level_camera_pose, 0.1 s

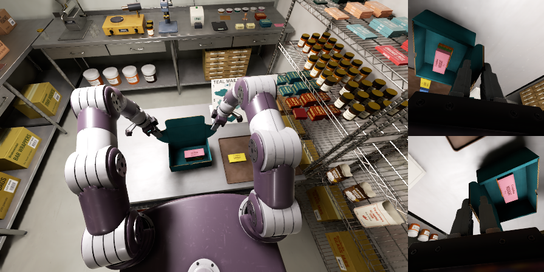R 56 718 541, -31 95 3, -11 -1 -99, 16. L -241 718 495, 29 95 12, -42 1 91, 20. Base. Head -8 56. Camera 905, 0 83 56, 100 0 0
R514679385469595503489499401016 L440679374529595512458501591020 B500500500 E500500

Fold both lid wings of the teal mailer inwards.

R514680385469595503489499401000 L440679373529595513458500591000
